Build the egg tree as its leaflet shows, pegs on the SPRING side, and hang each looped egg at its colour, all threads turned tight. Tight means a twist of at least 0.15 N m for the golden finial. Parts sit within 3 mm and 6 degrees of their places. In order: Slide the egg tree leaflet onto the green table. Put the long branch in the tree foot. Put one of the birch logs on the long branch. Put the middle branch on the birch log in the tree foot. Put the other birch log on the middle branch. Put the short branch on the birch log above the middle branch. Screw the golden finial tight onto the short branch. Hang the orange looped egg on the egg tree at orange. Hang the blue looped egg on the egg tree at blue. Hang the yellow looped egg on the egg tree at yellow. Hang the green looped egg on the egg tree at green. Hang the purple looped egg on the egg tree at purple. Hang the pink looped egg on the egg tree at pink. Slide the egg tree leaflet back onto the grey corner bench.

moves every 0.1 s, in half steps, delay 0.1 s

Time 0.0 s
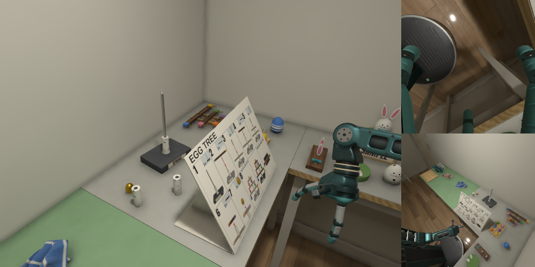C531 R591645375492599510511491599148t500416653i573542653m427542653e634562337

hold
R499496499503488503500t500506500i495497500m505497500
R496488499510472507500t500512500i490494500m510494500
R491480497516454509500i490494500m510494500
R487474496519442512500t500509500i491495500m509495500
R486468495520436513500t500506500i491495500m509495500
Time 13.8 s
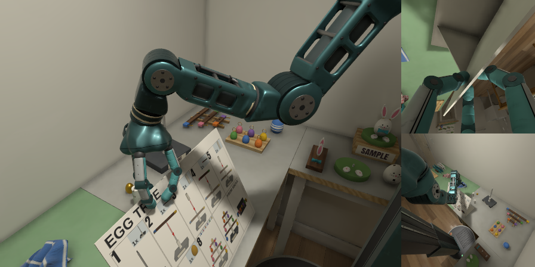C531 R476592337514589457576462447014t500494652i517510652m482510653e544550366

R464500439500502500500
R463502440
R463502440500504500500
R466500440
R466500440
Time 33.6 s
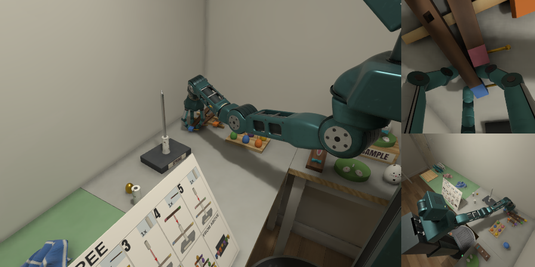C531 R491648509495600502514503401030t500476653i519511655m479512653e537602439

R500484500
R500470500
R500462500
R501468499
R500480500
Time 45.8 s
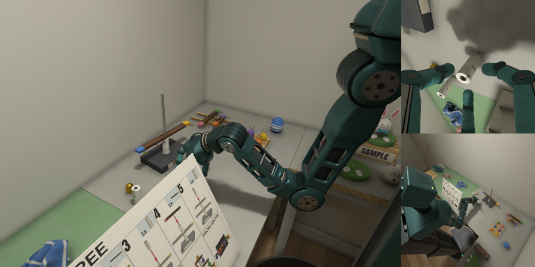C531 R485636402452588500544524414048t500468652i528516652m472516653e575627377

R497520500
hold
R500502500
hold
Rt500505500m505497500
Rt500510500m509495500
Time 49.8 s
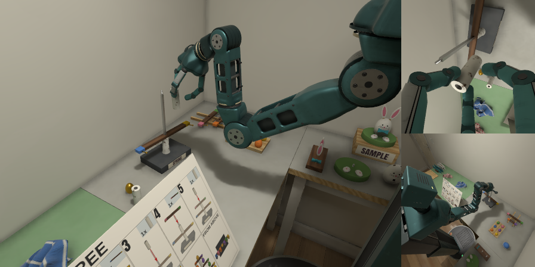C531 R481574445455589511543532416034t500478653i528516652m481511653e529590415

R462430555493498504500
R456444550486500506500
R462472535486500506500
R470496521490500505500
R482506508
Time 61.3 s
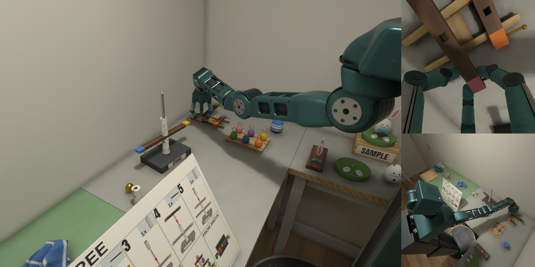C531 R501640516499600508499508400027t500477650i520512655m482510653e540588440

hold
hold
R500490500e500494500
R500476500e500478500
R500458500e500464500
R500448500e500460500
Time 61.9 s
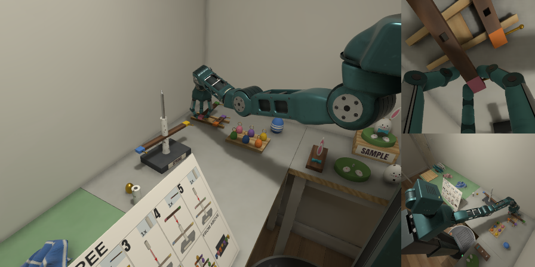C531 R501635517499600508499508400027t500477650i520512655m482510653e540583440

R500456500e500464500
R500466500e501468499
R500470500e501468499
R500470500e501468499
R501468499e501466499
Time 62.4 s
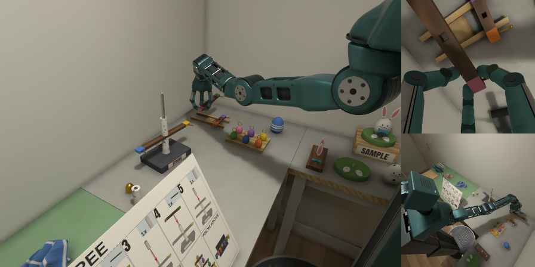C531 R501626517499600508499508400027t500477650i520512655m482510653e540576441

R501464499e501462499
R500466500e501460499
R500482500e500472500
hold
hold
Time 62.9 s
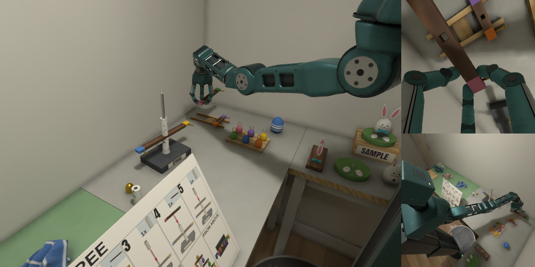C531 R501619516499600508499508400027t500477650i520512655m482510653e540566440

hold
hold
R490486488
R479476472501500499500
R467464453
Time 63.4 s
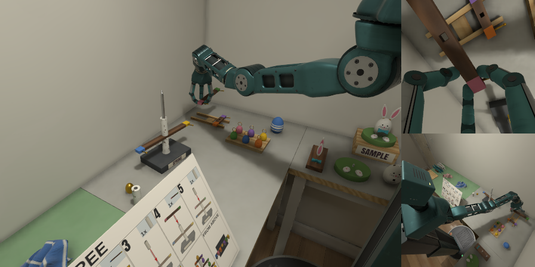C531 R499617514499600509499509400027t500477650i520512655m482510653e539568439

R460454440
R455444434500502497500
R455440431497502497500
R452438431496504499500
R453438434496504499500
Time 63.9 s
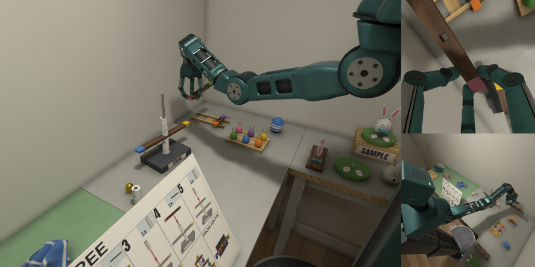C531 R489604498500600508498508400027t500477650i520512655m482510653e533571432

R451438435494504497500
R450436434494506497500
R450436434494506497500
R451438432494506497500
R452440431494506497500
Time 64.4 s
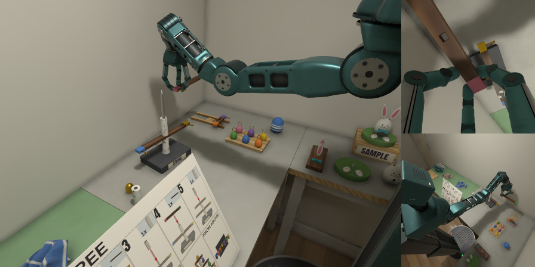C531 R476587480502600504493504400027t500477650i520512655m483510653e522560425

R452444428494506497500
R452448425496506499500
R452454419496506499500
R455464414497504497500
R456472412497504497500
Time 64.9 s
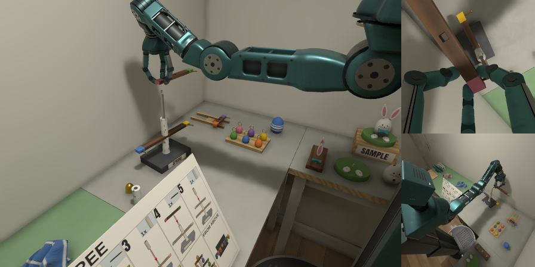C531 R463573460504600500487500401027t500477650i520512655m483510653e512545416

R460484414497504497500
R466494422
R475508441499502499500
R485514467
R494512486
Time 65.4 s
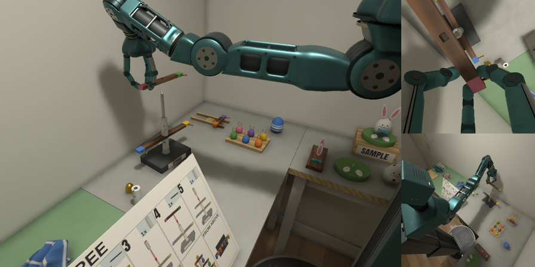C531 R454572440506600498484499401027t500477650i520512655m483510653e506538404

hold
hold
hold
R501512501
R501524501
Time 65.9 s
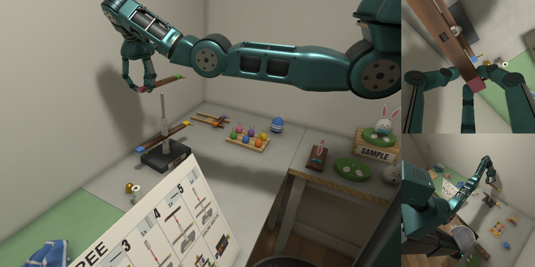C531 R454574439506600498484499401027t500477650i520512655m483510653e506540403

R501528501
R500524500
R500520500
R500518500
R500518500
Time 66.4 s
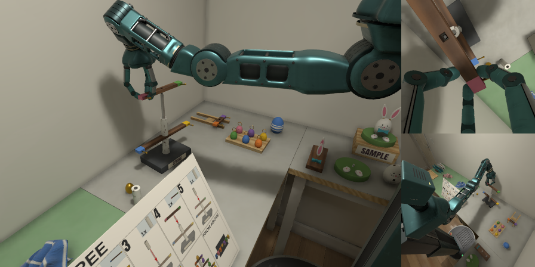C531 R454580439506600498484499401027t500477650i520512655m483510653e506545403

R500518500
R500522500
R500530500
R500546500
R500560500
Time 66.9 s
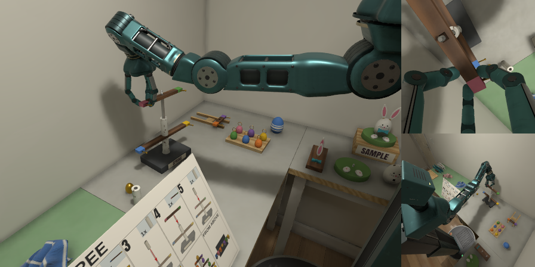C531 R454588439506600498484499401027t500477650i520512655m483510653e507551403

R500568500
R500564500
R501552501
R501536501
R500526500
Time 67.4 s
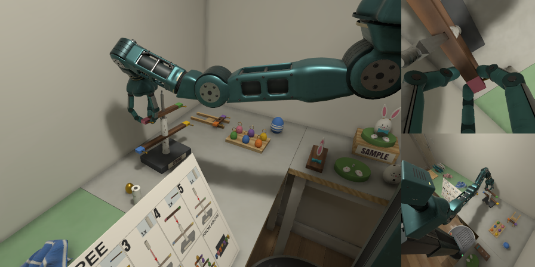C531 R454602439506600498485499401027t500477650i520512655m482510653e509558402

R500518500
R500510500
hold
hold
Rt500491500i510506500m491505500
Rt500486500i508505500m493504499
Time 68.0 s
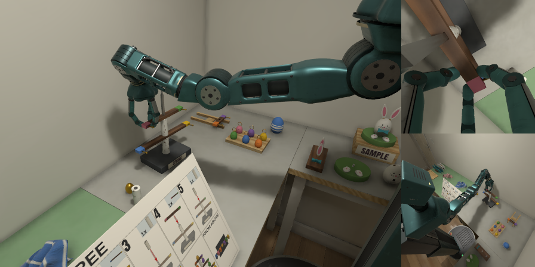C531 R454605439506600498484499401029t500476650i521512654m482511653e509560402

Rt500486500i508504499
Rt500493501i508505499m492505499
Rt500500502i504502499m492504500
Ri502501499m494503500
hold
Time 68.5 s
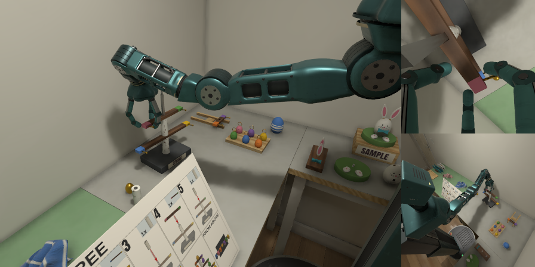C531 R454605439506600498484499401053t500464651i531518653m471517652e509560402

hold
hold
R499482499t500499500i498499499m501500500
R496466496t500505499i491495497m508495498
R484458482501498501500t500501501i498499500m502499500
R473464467501494501500t500505499i493496498m507496498
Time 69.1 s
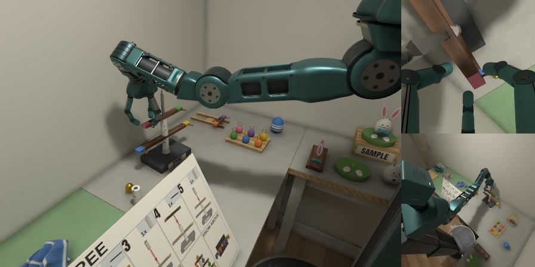C531 R453601439506600498485499401046t500467652i526515651m473516652e508556401

R476478458501474501500t500513496i485492494m515491494
R486492457503452503500t500500501i502501501m498501501
R496500449503440508500
R502502442502436513500t500492503i511506504
R511506433498434517500
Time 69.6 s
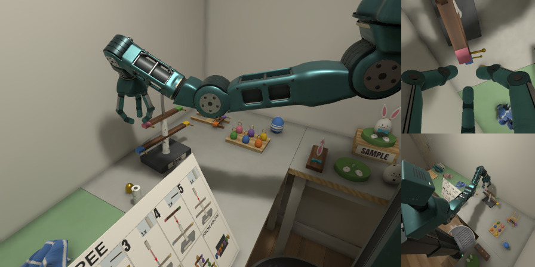C531 R449597428503600501515501401038t500471652i523513651m477513651e509565395

R512510426492436520500
R513514422489436523500
R513516422488436524500
R515518426488436524500
R517520429488436524500
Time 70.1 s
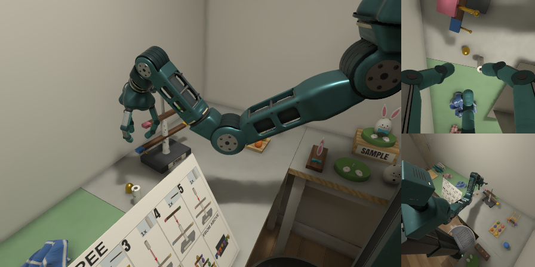C531 R452600406483598490572506431048t500468653i528516652m472516653e523592389

R518518440491444524500
R514512456495456523500
R509508473498472514500
hold
R500500500499498501500
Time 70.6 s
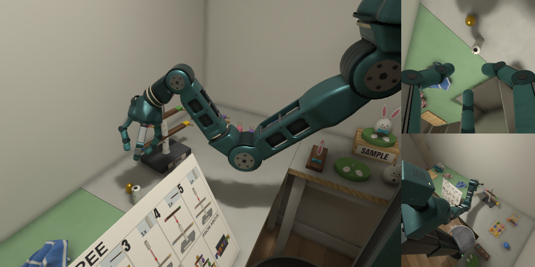C531 R455604393473594477592518464048t500468653i528516652m472516653e532601389

hold
hold
R500506500
R500518500e500516500
R500534500e500534500
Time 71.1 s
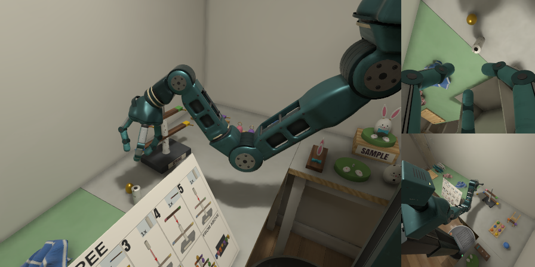C531 R455604393472593477592518464048t500468653i528516652m472516653e532601389

R500548500e501546499
R500552500e504548498
R500548500e503544500
R500540500e500540500
R500540500e500540500
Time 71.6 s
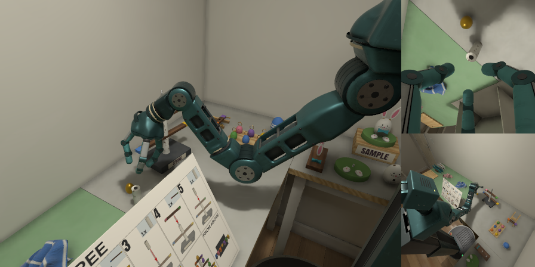C531 R455616393473593477592518464048t500468653i528516652m472516653e533612389

R500540500e500540500
R500532500e496536502
R500518500e492526503
R500504500
hold
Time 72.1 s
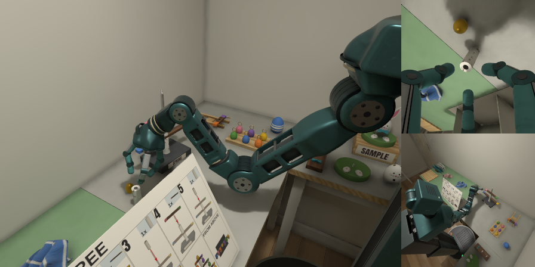C531 R455625393473593477592518464048t500468653i528516652m472516653e532622389

hold
hold
R499516499
R497528497
R496538496
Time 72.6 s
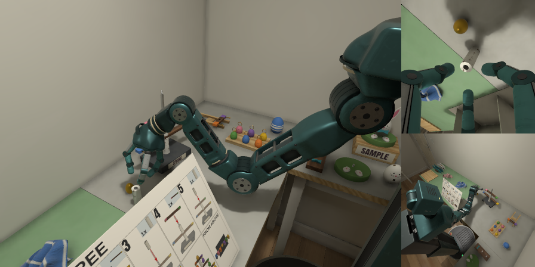C531 R455626393472593477592518464048t500468653i528516652m472516653e532622389

R494540495500502500500
R496538496
R496532496
R497528497
R499524499
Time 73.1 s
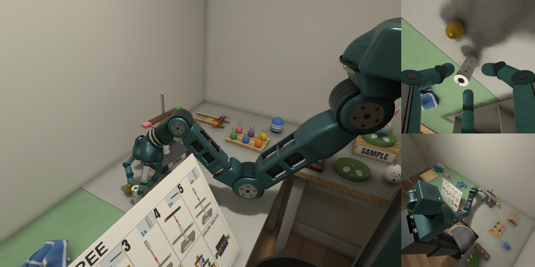C531 R454636392473593477591518463048t500468653i528516652m472516653e536626387

hold
R499504499
hold
hold
Rt500511500m509495500
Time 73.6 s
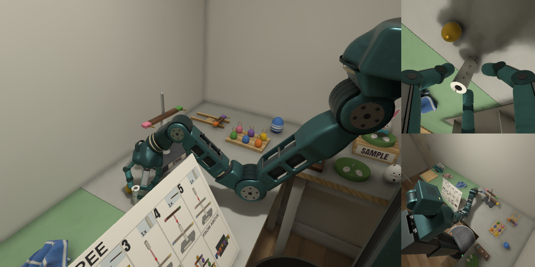C531 R453639392472593477591518463048t500468653i528516652m472516653e537627386

hold
hold
hold
Rm503498499
Rt500502499m504498499
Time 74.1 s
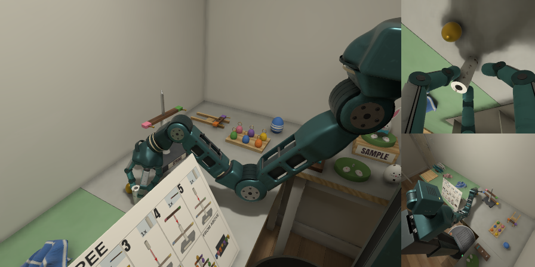C531 R453639392472593477591518463035t500478653i528516652m480512653e537627386

Rt500503498m506497499
Rt500503497m506496498
Rt500504497m506496498
Rt500505497
hold
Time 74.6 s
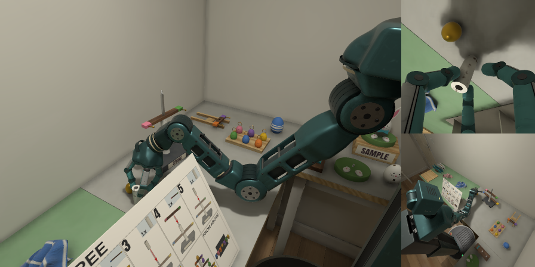C531 R453639392472593477591518463034t500478652i528516652m482511653e537627386

hold
R500484500
R500468500
R500462500
R500468500
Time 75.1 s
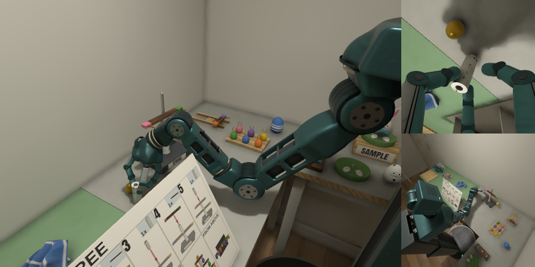C531 R453634392472593477591518463034t500478651i528516652m481511653e535625387

R500482500
hold
hold
hold
R506480505506498497500
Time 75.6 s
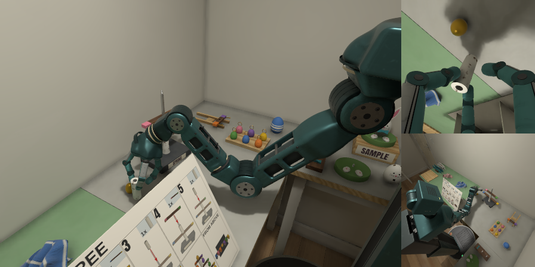C531 R453631392472593477591518463034t500478651i528516652m481511653e534624387

R507456512513500495500
R508432524515502492500
R508416535514506491500
R503406549510512493500
R498406558504516496500
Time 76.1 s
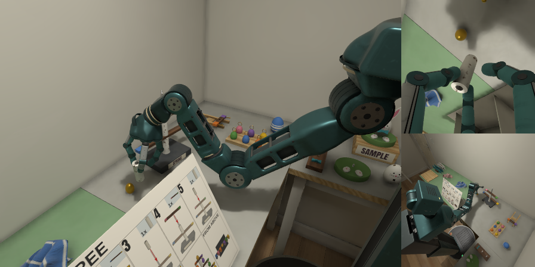C531 R455616398477597488591517463034t500478651i528516652m481511653e526616389

R496408565500516497500
R497412571496518499500
R497418574492518500500
R500420576490518502500
R503422579492518503500
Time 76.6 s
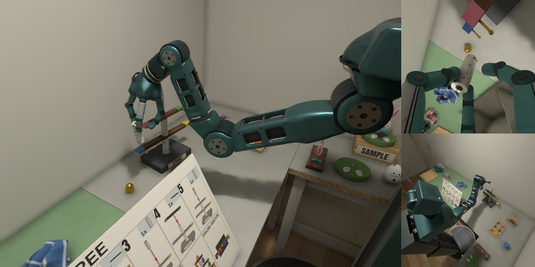C531 R454592416477597488584514448034t500478651i528516652m481511653e515597400

R507424580492516503500
R513426583492514503500
R520428584493512504500
R528432584495510506500
R534434584496508504500
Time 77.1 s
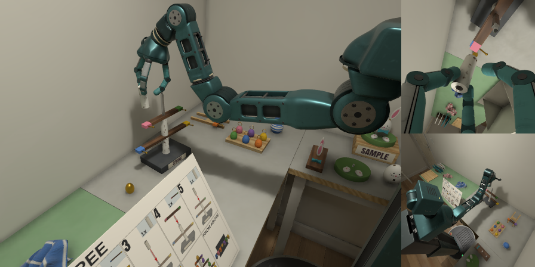C531 R458570441472595484576512436034t500478651i528516652m481511653e516575420

R538442579497504503500
R539452572497502503500
R533472558
R524490539
R510500518501500501500
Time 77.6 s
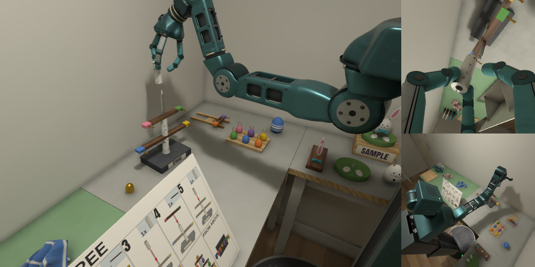C531 R467560457470594482574511434034t500478651i528516652m481511653e523564431

hold
hold
hold
R507506484497500500500
R512514470
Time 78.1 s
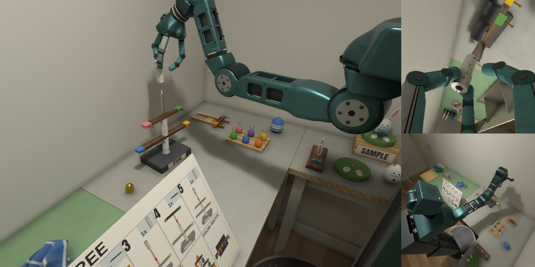C531 R467560458469594483574512434034t500478651i528516652m481511653e524564433

R510520471
R505522480
R503524491
R501522499
R500520500
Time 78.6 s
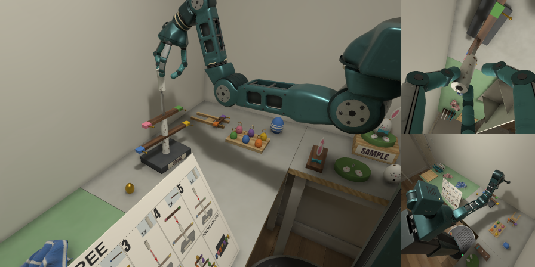C531 R469566453469593482574512434034t500478651i528516652m481511653e524572431

R500518500
R500520500
R500522500
R500534500
R500546500
